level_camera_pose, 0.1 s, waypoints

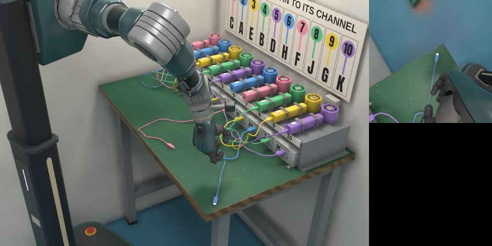R 120 781 1052, 56 67 48, -32 71 -62, 11, tips 18 28 106, 17 66 108, 6 43 74, -10 40 66, -22 39 59. Base. Camera 892, 0 55 83, 100 0 0
R530695513556567548468571438011t500500500i500500500m500500500r500500500l500500500 B500500500

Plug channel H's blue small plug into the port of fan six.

R526700505550586508432544442013i501500500
